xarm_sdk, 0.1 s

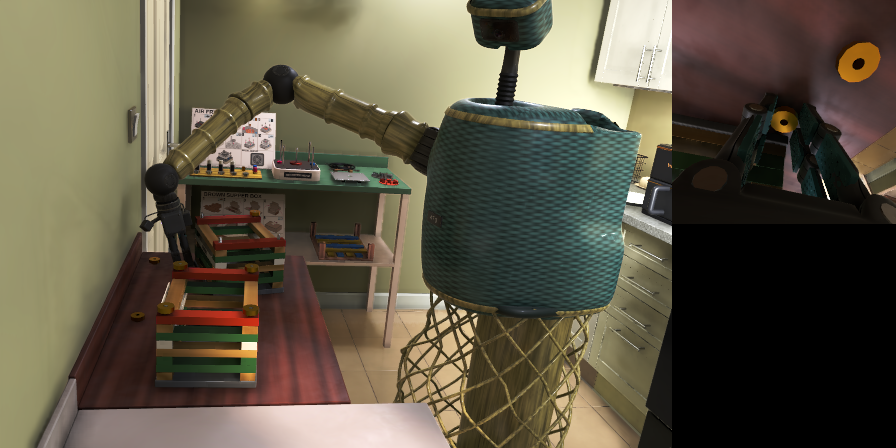R 731 -409 25, -24 2 -97, -6 -100 0, 27. Base. Camera 990 1165 626, -40 -87 -29, -92 39 9
arm.set_servo_cartesian([731.1, -408.9, 25.3, -179.7, 14.0, -3.2])
arm.set_gripper_position(205)
base.move(0.0, 0.0, 0.0)

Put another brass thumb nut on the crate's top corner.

arm.set_servo_cartesian([730.4, -409.5, 31.7, -179.8, 14.0, -3.3])
arm.set_gripper_position(1)
